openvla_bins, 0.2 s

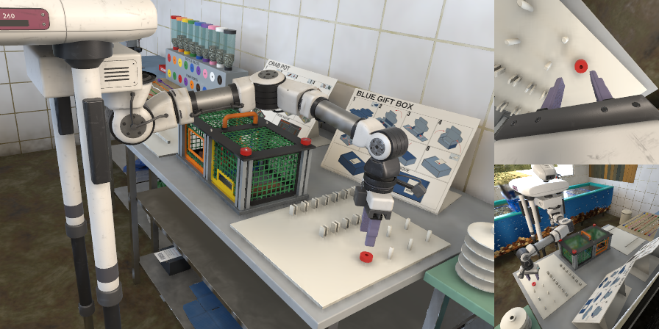R 279 160 987, -7 91 41, -7 41 -91, 49. Base. Camera 1405, 6 -91 -41

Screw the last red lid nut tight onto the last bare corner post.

130 135 123 129 120 125 114 128 128 128
